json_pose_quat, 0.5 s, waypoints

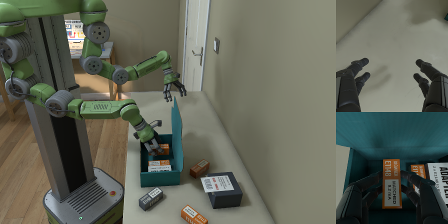R 561 127 865, 35 36 -87, 71 -70 0, 31, tips 18 -24 146, 18 23 146, -18 23 146, -18 -24 146. L 341 552 905, 50 -9 -86, -17 -99 1, 104, tips 18 61 147, 18 -60 147, -18 -60 146, -18 60 147. Base. Camera 1166 -566 1604, -54 68 -50, 77 63 2
{"right": {"position": [0.561, 0.127, 0.865], "rotation": [0.100, -0.892, -0.372, -0.239], "gripper": 0.031, "thumb": [0.018, -0.024, 0.146], "index": [0.018, 0.023, 0.146], "middle": [-0.018, 0.023, 0.146], "ring": [-0.018, -0.024, 0.146]}, "left": {"position": [0.341, 0.552, 0.905], "rotation": [0.025, 0.962, -0.082, 0.260], "gripper": 0.104, "thumb": [0.018, 0.061, 0.147], "index": [0.018, -0.060, 0.147], "middle": [-0.018, -0.060, 0.146], "ring": [-0.018, 0.060, 0.147]}, "base": [0.000, 0.000, 0.000]}

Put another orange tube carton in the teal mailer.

{"right": {"position": [0.562, 0.125, 0.834], "rotation": [0.100, -0.891, -0.372, -0.240], "gripper": 0.016, "thumb": [0.018, -0.011, 0.142], "index": [0.018, 0.004, 0.139], "middle": [-0.018, 0.004, 0.140], "ring": [-0.018, -0.004, 0.139]}, "left": {"gripper": 0.105, "index": [0.018, -0.060, 0.146], "ring": [-0.018, 0.061, 0.147]}}
